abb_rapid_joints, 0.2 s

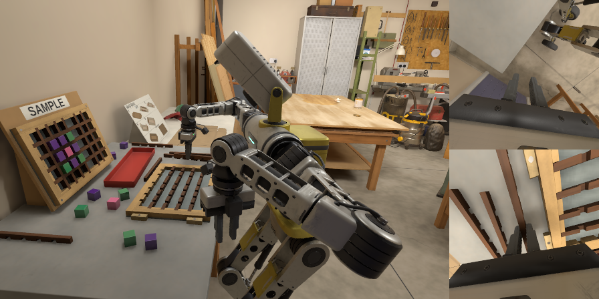R joints 91 93 -88 126 91 -92 -129, 309 -379 50, 1 -1 -100, 30 95 0, 11. L joints 136 94 -110 138 -72 108 -29, 249 329 131, 0 -1 -100, -98 -22 0, 23. Torso joints 354. Base. Camera 349 851 536, -16 -92 -35, -99 16 3
T_ROB_R: MoveAbsJ [90.8,92.5,-88.4,126.2,90.7,-91.7,-129.0], vmax, fine, tool0;
T_ROB_R: g_MoveTo 11.1;
T_ROB_L: MoveAbsJ [135.8,93.5,-110.4,138.4,-71.9,108.3,-28.8], vmax, fine, tool0;
T_ROB_L: g_MoveTo 23.0;
Set_torso [353.9];
Set_base [0.0,0.0,0.0];

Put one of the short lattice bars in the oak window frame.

T_ROB_R: MoveAbsJ [92.0,85.6,-85.7,126.7,93.5,-95.2,-122.0], vmax, fine, tool0;
T_ROB_R: g_MoveTo 0.0;
T_ROB_L: MoveAbsJ [135.7,93.5,-110.4,138.3,-71.9,108.3,-28.9], vmax, fine, tool0;
